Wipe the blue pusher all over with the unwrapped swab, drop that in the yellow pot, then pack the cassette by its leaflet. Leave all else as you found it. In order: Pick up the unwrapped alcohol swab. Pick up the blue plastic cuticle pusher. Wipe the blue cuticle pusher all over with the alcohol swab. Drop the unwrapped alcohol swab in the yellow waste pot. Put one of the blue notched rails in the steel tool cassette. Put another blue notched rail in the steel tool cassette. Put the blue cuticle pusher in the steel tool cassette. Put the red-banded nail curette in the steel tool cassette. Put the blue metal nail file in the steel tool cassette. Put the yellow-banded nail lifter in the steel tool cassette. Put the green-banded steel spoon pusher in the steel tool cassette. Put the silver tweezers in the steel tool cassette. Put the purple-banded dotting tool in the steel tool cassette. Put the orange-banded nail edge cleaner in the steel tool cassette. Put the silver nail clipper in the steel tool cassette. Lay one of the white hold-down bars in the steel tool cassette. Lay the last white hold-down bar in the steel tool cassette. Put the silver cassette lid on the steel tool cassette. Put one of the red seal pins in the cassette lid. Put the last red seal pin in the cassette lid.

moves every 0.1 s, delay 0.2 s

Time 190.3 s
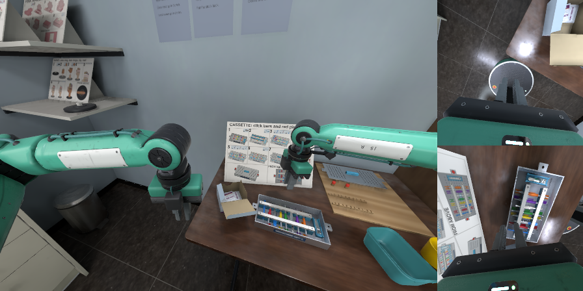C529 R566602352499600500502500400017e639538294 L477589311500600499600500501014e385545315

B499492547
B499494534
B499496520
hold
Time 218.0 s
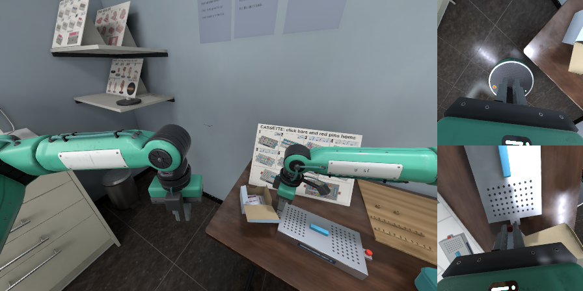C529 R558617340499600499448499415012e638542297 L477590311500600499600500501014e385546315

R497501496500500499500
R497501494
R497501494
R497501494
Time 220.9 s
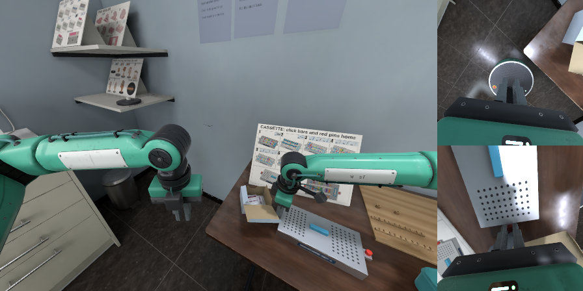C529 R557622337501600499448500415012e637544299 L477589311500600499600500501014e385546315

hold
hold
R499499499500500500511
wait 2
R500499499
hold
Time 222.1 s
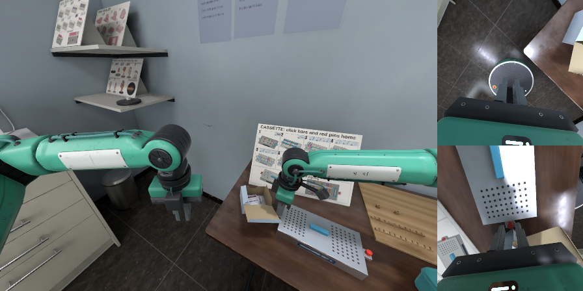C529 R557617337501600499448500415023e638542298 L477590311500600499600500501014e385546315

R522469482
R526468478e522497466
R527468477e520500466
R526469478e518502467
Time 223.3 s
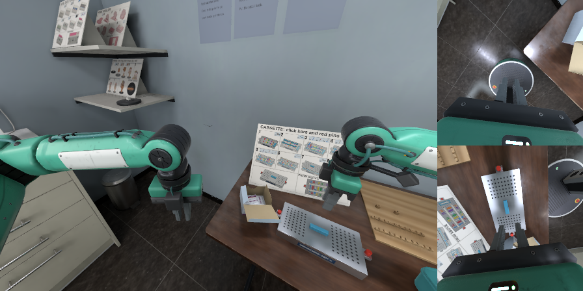C529 R578589321501600500448500415023e654542269 L477590311500600499600500501014e385546315

hold
hold
hold
hold
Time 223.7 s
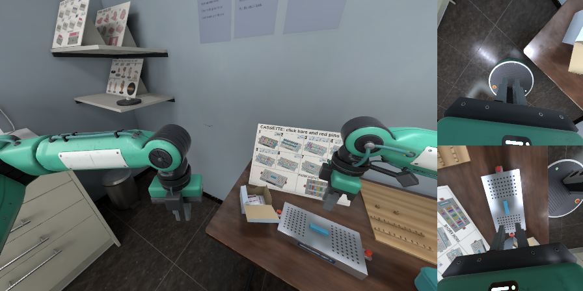C529 R578589321501600499448500415023e654542269 L477590311500600499600500501014e385546315

hold
hold
hold
hold
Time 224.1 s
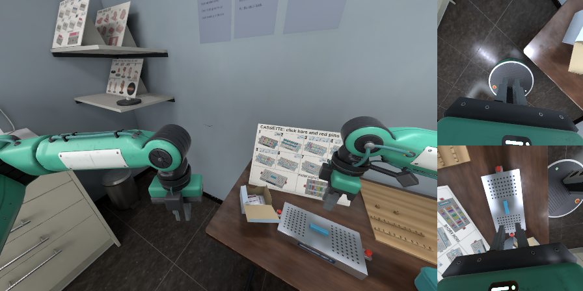C529 R578589321501600499448500415023e654542269 L477590311500600499600500501014e385546315

done
